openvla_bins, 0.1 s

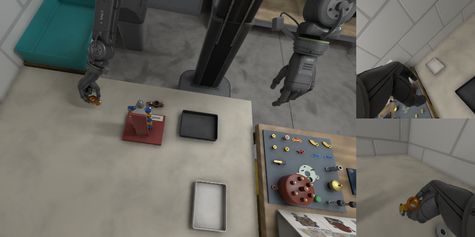R -348 -78 750, 9 77 63, -92 30 -24, 13, tips 13 21 104, 13 57 105, 5 37 56, -8 34 50, -18 33 45. L 253 -63 481, -11 39 91, 11 -91 40, 26, tips 12 -13 105, 13 -65 105, 5 -37 62, -9 -34 56, -18 -33 50. Base. Camera 748, 11 -39 -91

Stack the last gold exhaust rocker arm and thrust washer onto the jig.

141 124 115 128 126 124 0 128 128 128 128 128 128 128 128 128 128 128 128 128 128 128 128 128 128 128 128 128 81 128 128 128 128 128 128 128 128 128 128 128 128 128 128 128 128 128 128
